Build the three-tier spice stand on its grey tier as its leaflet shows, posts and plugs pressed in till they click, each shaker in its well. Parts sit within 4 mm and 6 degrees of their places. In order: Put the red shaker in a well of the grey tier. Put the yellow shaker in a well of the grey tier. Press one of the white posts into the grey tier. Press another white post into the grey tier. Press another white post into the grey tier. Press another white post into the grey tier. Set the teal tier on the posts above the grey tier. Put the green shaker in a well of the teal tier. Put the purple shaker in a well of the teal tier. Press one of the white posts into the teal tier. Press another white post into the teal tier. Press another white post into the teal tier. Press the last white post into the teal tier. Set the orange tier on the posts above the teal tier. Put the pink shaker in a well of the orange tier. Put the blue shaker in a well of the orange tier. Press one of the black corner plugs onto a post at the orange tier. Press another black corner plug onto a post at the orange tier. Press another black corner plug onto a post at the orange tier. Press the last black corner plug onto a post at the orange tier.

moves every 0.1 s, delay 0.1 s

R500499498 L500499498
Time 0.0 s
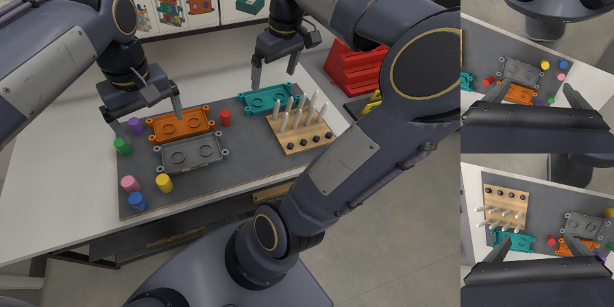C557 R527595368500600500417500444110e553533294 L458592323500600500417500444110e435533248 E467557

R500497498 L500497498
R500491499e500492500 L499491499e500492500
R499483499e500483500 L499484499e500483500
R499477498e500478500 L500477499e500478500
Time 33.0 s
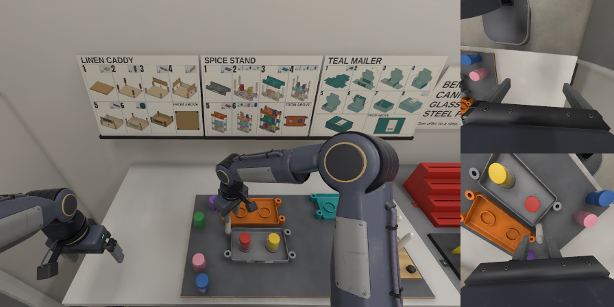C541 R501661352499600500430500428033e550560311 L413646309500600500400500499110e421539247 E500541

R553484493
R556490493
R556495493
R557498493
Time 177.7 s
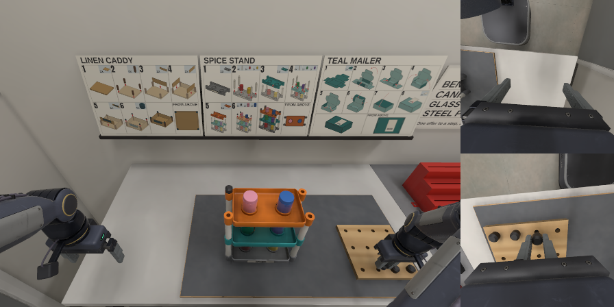C541 R622681321500600501400500499022e595557286 L412646309500600500400500499110e420539247 E500541

R483448501
R477451501
R471453502
R466455502
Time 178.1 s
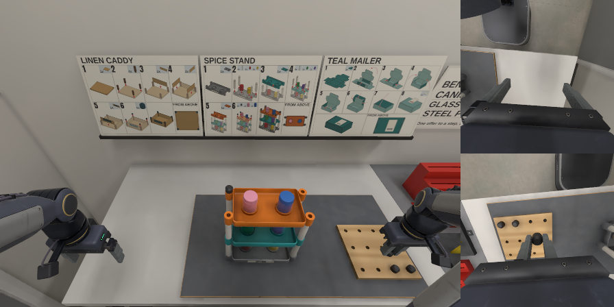C541 R615658322500600501400500499022e586545273 L412646309500600500400500499110e420539248 E500541

R462459502
R458463503
R456467503
R452470504
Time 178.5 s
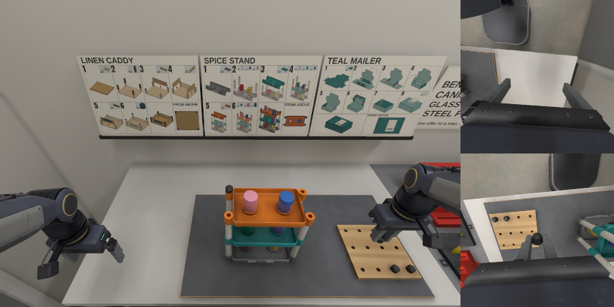C541 R599641323500600501400500499022e580540259 L412646309500600500400500499110e420539248 E500541

R450472504
R450477504
R449479504
R447482504
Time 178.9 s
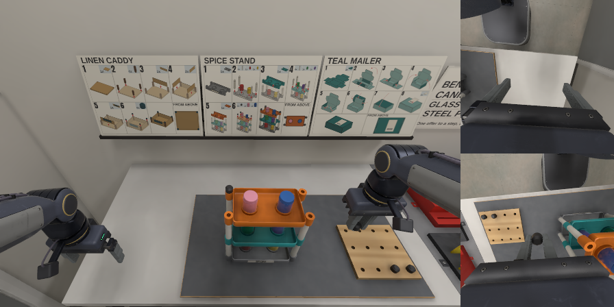C541 R579629325501600501400501499022e579539253 L412646309500600500400500499110e420539248 E500541

R446484504
R447487504
R447489504
R445491504499500501500
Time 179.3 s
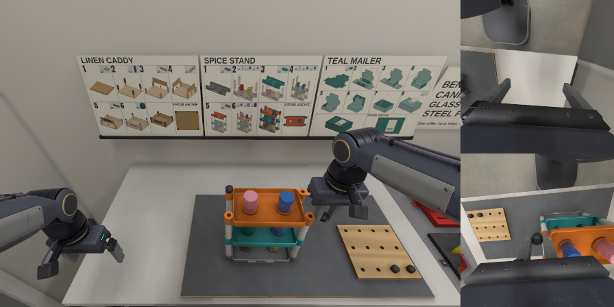C541 R556622327501600501400501499022e578539255 L412646309500600500400500499110e420539248 E500541

R445493504
R444495504
R444497504
R444500504
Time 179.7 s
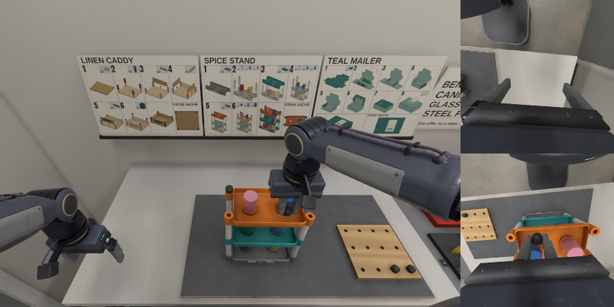C541 R533619328500600500400500499022e574539266 L412646309500600500400500499110e420539248 E500541

R444502504
R447503504
R453504503
R463504502
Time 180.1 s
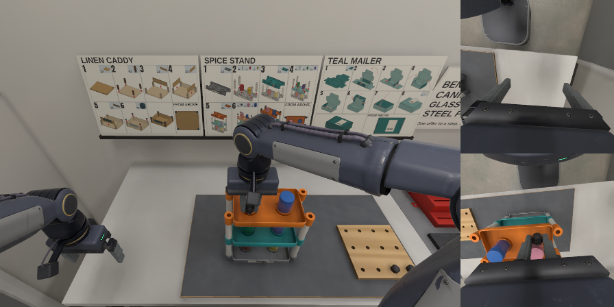C541 R509620330500600500400500499022e563540279 L412646309500600500400500499110e420539248 E500541

R476503501
R488502500
hold
hold
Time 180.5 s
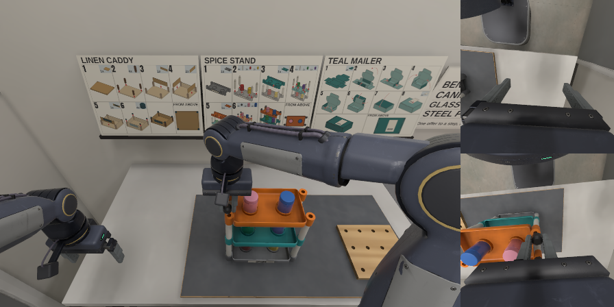C541 R497621331500600500400500499022e556541284 L413646309500600500400500499110e421539247 E500541

hold
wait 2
R502500499
hold
R502499499
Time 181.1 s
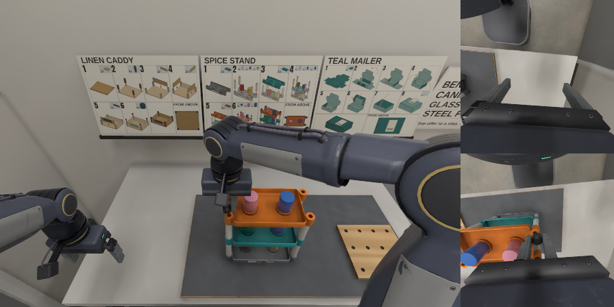C541 R497621331500600500400500499022e556541284 L412646309500600500400500499110e420539248 E500541

hold
hold
R503501500
R505503501
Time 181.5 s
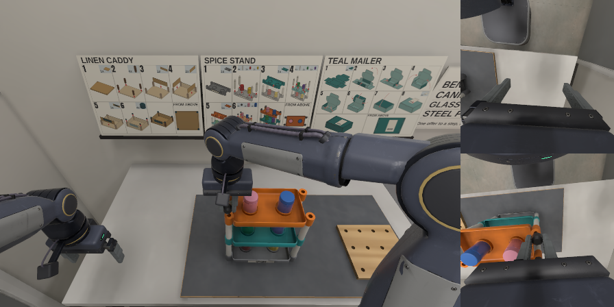C541 R497621331500600500400500499022e556541284 L412646309500600500400500499110e420539248 E500541

R505504500
R503504499
R501507499
R500511499
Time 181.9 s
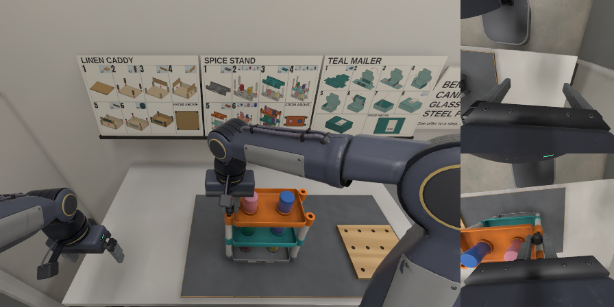C541 R499623332500600500400500499022e557541284 L412646309500600500400500499110e420539248 E500541

R500513499
R502513498
R502510499
R502508499
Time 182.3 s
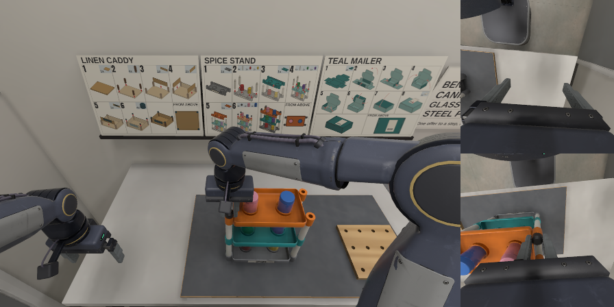C541 R498628332500600500400500499022e556542286 L412646309500600500400500499110e421539248 E500541

hold
R502506499
R502501499
R502495499
R502494499
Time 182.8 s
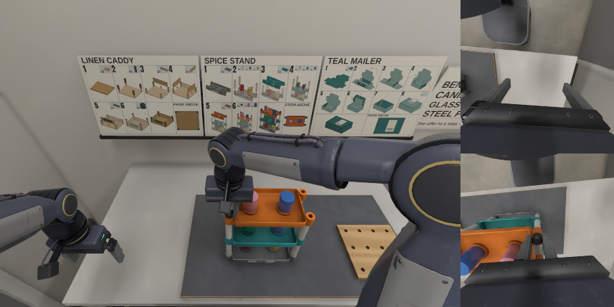C541 R498628332500600500400500499022e556542286 L412647309500600500400500499110e421539248 E500541

hold
hold
R501498499501500499500
hold
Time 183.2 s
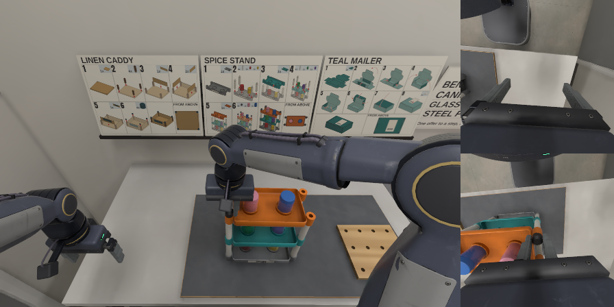C541 R498627332499600500400499499022e557542285 L412646309500600500400500499110e420539247 E500541

hold
R502501499
R502503499500500499515
hold
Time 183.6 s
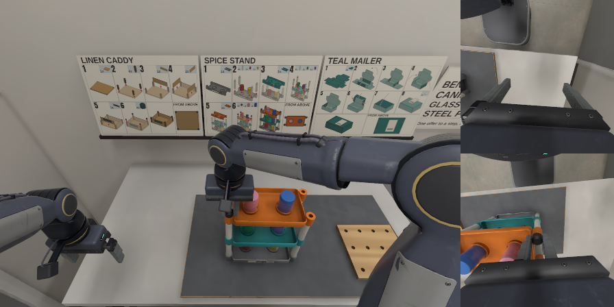C541 R498627332499600500400499499022e556542285 L412646309500600500400500499110e420539247 E500541

hold
hold
hold
hold
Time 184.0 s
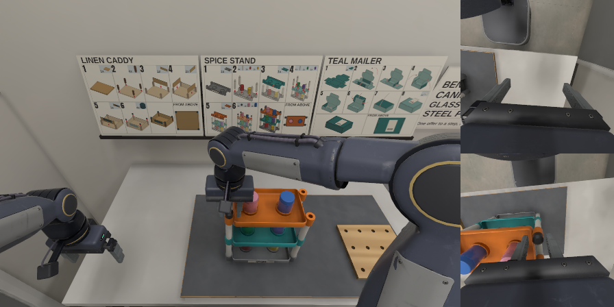C541 R499628332500600500400500499037e556542286 L412646309500600500400500499110e420539248 E500541

R500498498
R502489498
R506480498500500500503
R520479497
R535483496
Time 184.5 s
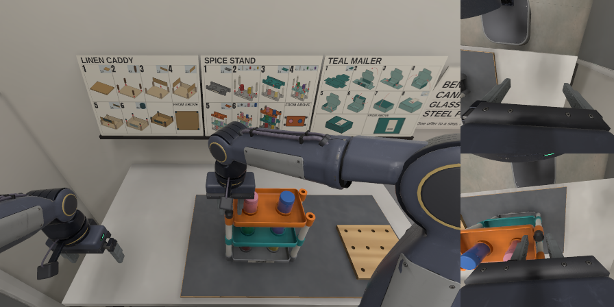C541 R500624332500600500400500499037e557541284 L412646309500600500400500499110e421539248 E500541

R547490496
R553495495
R555499494500500500500
R555502494
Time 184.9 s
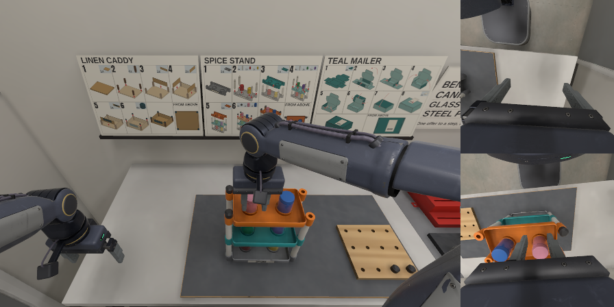C541 R517619330500600500400500499040e568539274 L412646309500600500400500499110e420539248 E500541

R554504495
R555506495
R555508494
R554509494
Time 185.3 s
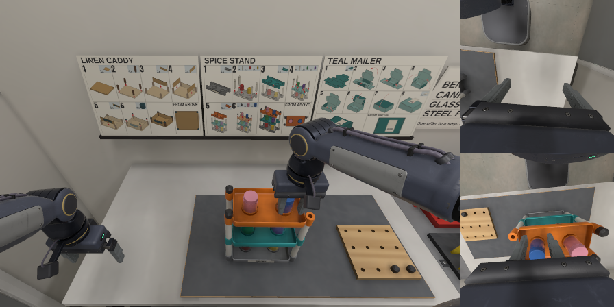C541 R541620329500600500400500499040e576539263 L412646309500600500400500499110e420539248 E500541

R554510495
R553511495
R552513495
R552514495
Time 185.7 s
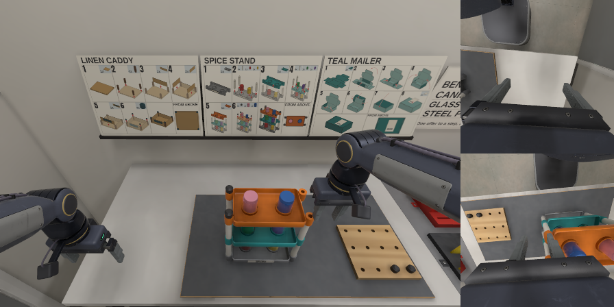C541 R564625327500600500400500499040e579539255 L412646309500600500400500499110e420539248 E500541

R553516495
R551517495
R551519495
R551520495
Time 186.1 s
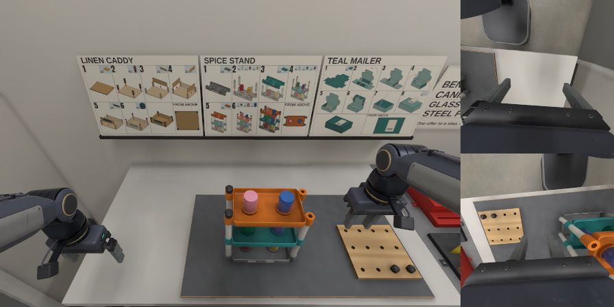C541 R585632326500600500400500499040e579539255 L412646309500600500400500499110e420539248 E500541

R549522495
R548524496
R547527496
R546530495501500499500
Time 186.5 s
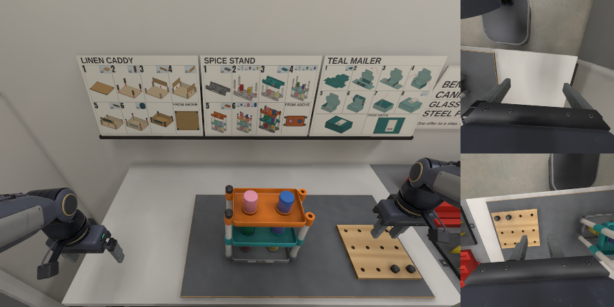C541 R607642324499600499400499499040e582541263 L412646309500600500400500499110e420539248 E500541

R543533495
R540535496
R536539497
R531543497
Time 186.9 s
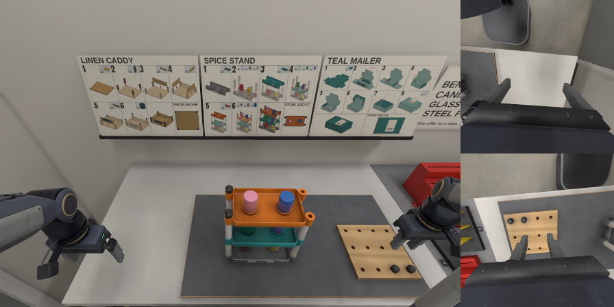C541 R625656323500600500400500499040e588547275 L412646309500600500400500499110e420539248 E500541

R523544497
R516543498
R508534499
R503524499
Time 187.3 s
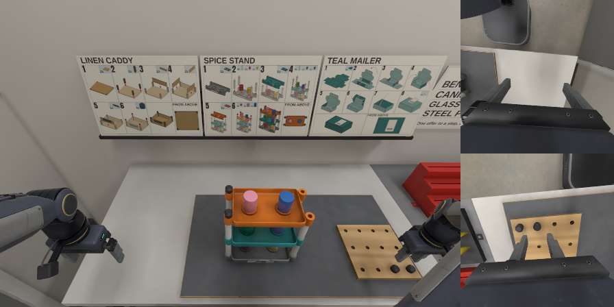C541 R636675322500600500400500499040e598558285 L412646309500600500400500499110e420539248 E500541

R500511499
hold
hold
hold
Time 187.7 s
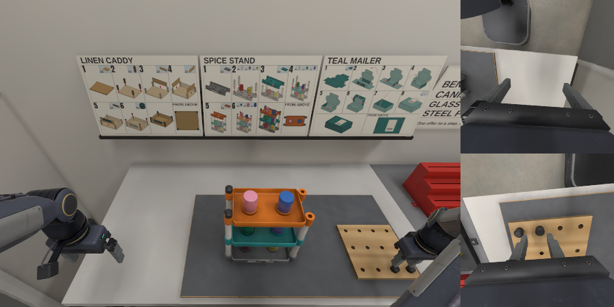C541 R637681322500600500400500499040e600562288 L412646309500600500400500499110e420539248 E500541

hold
hold
R499499499
R498499499
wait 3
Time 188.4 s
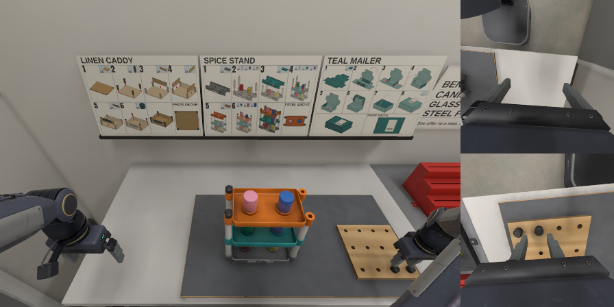C541 R636681322500600500400500499040e600562288 L412646309500600500400500499110e420539248 E500541

R498509498
R496518497
R496521498
R498517499
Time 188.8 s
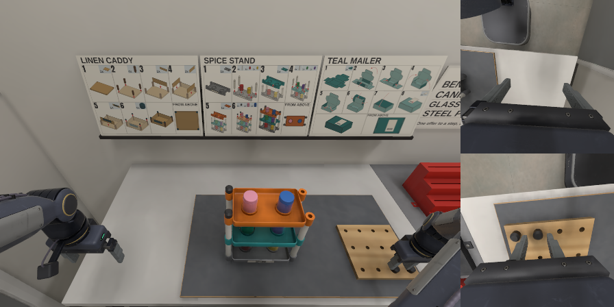C541 R636686321500600500400500499040e601564289 L412646309500600500400500499110e420539248 E500541

R499510499
R500503499
hold
R499499499500500500460
hold
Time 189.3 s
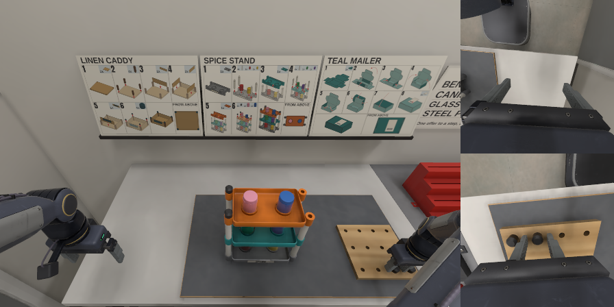C541 R635690321500600500400500499040e603567291 L412646309500600500400500499110e420539248 E500541

hold
hold
hold
hold
hold
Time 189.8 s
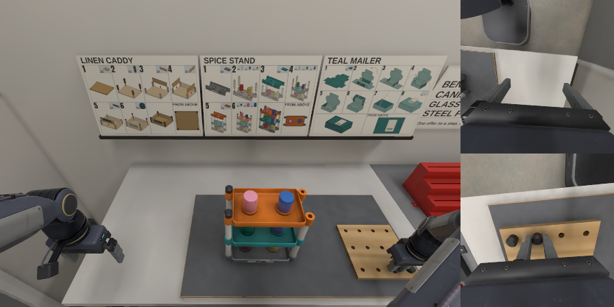C541 R635690321500600500400500499022e603567291 L412646309500600500400500499110e420539248 E500541

hold
R500497499
R500487499
R497475500
R488464504
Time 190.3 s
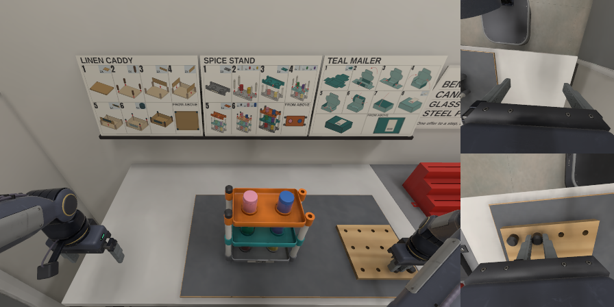C541 R635688321500600500400500499022e602566290 L412646309500600500400500499110e420539247 E500541

R477457508
R469456511
R463457513
R462462513
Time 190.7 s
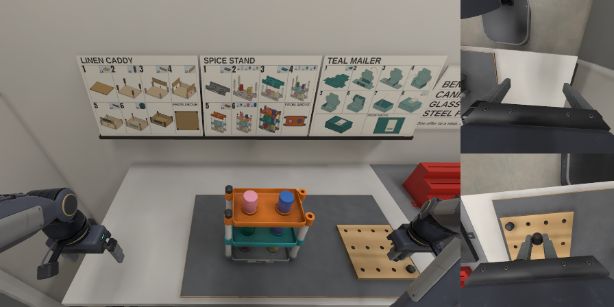C541 R627671325500600501400500499022e593554284 L412646309500600500400500499110e420539248 E500541

R459462515
R459464515
R458465514
R457466515
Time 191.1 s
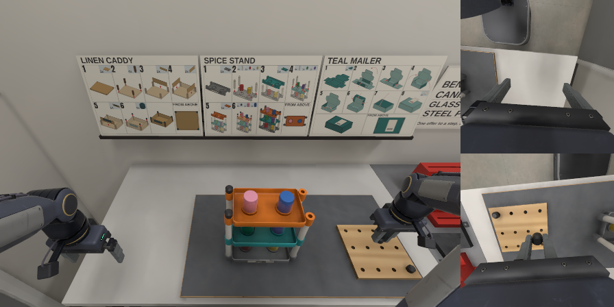C541 R610656331501600500400501499022e584546277 L412646309500600500400500499110e420539248 E500541

R457467516
R457468516
R456468516
R456469516
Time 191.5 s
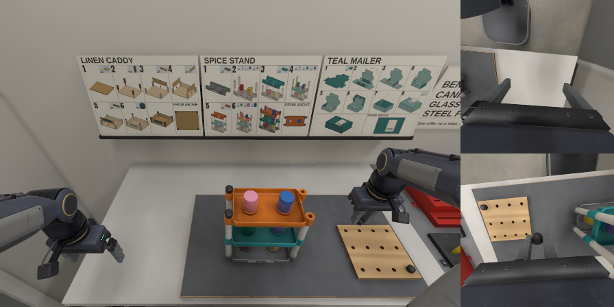C541 R592642338501600500400501499022e579542272 L412646309500600500400500499110e420539248 E500541

R455470516500500501500
R455471516
R454472516
R455475516
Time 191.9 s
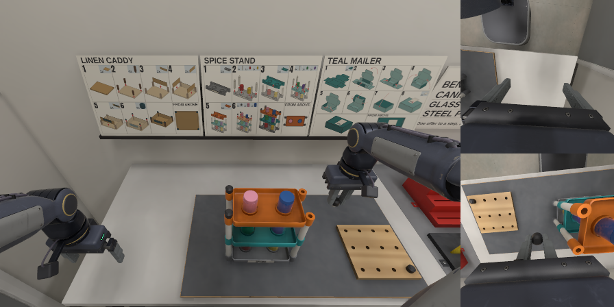C541 R573629345500600500400500499022e575541272 L412646309500600500400500499110e420539248 E500541

R458480515
R466489512
R478498507
R489501503
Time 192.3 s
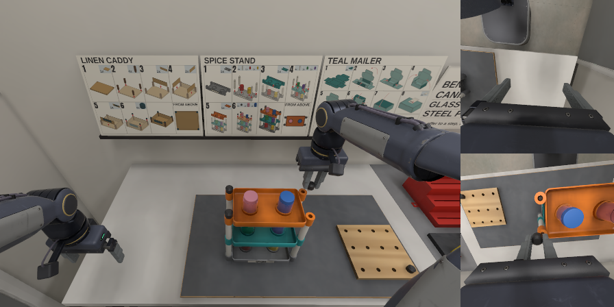C541 R556621351500600500400500499022e570541277 L412646309500600500400500499110e420539248 E500541

hold
hold
hold
hold
hold
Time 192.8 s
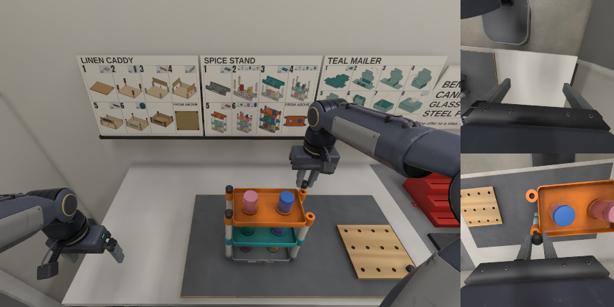C541 R553621352500600500400500499022e569541278 L412646309500600500400500499110e420539247 E500541

R502500499
hold
hold
R500499499
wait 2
R502501499
